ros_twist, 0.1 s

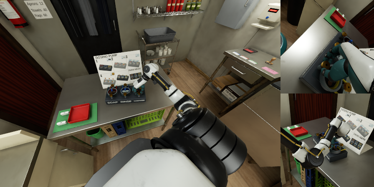R 433 -362 106, 0 -1 -100, 38 92 -1, 18, tips 15 31 124, 23 63 125, 7 64 124, -10 43 56, -22 42 51. Base. Head -40 50. Camera 50 -56 682, 49 -41 -77, -64 -77 0

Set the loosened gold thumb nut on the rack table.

twist: {linear: {x: -0.002, y: 0.006, z: -0.001}, angular: {x: 0.00, y: -0.02, z: 1.53}}
gripper: {position: 0.003}
thumb: {thumb_x: 0.000, thumb_y: 0.000, thumb_z: 0.000}
index: {index_x: 0.000, index_y: 0.000, index_z: 0.000}
middle: {middle_x: 0.000, middle_y: 0.000, middle_z: 0.000}
ring: {ring_x: 0.000, ring_y: 0.000, ring_z: 0.000}
little: {little_x: 0.000, little_y: 0.000, little_z: 0.000}
cmd_vel: {linear: {x: 0.000, y: 0.000}, angular: {z: 0.00}}
head: {pan: 0.00, tilt: 0.00}
